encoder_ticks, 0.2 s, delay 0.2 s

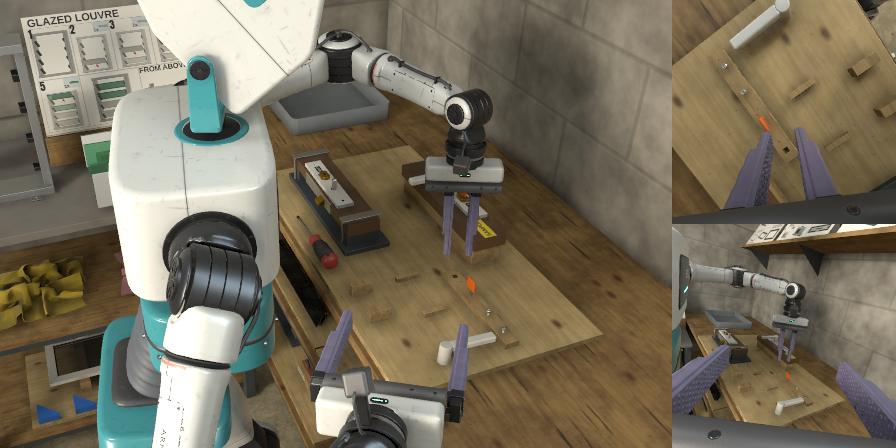R joints -23 34 66 125 -41 93 -49, 266 -304 312, 42 90 -7, 91 -42 5, 128. L joints 95 30 -94 91 98 -84 134, 489 99 122, -2 -11 -99, -96 27 -2, 27. Torso joints 356. Base. Camera 48 -974 933, 16 81 -56, 98 -19 0
1790,2432,2804,3471,1577,3106,1496,128,3130,2390,980,3080,3167,1098,3576,27,356,0,0,2048

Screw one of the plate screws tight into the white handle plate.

1790,2433,2804,3472,1579,3105,1497,128,3113,2174,950,2866,3130,1076,3546,27,356,0,0,2048
